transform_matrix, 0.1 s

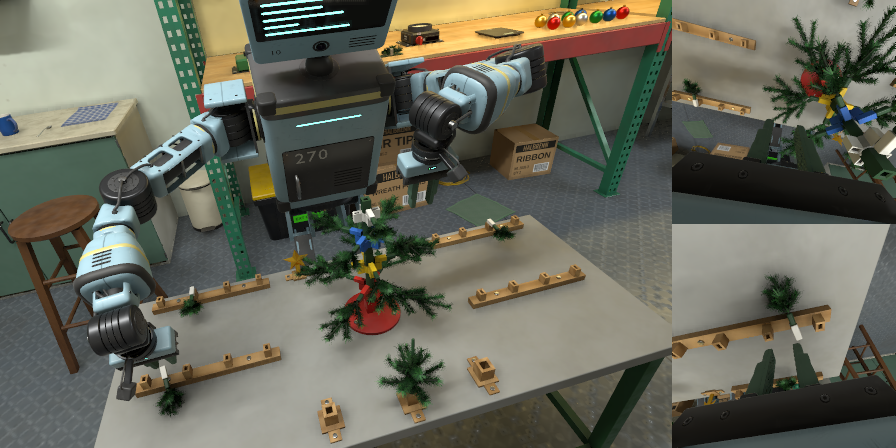R 507 -480 102, -40 0 -92, 2 -100 -1, 26. L 437 132 323, -23 0 -97, 1 -100 -1, 30. Base. Camera 1113 -186 769, -82 15 -56, 24 97 -9
right matrix: 0.916 0.024 -0.400 0.507 0.027 -1.000 0.002 -0.480 -0.400 -0.013 -0.917 0.102; gripper: 0.026
left matrix: 0.973 0.006 -0.230 0.437 0.007 -1.000 0.005 0.132 -0.230 -0.006 -0.973 0.323; gripper: 0.030
base: 0.000 0.000 0.000

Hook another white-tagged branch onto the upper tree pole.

right matrix: 0.875 0.188 -0.446 0.512 0.171 -0.982 -0.078 -0.496 -0.452 -0.008 -0.892 0.079
left matrix: 0.973 0.006 -0.230 0.437 0.007 -1.000 0.004 0.132 -0.230 -0.006 -0.973 0.323
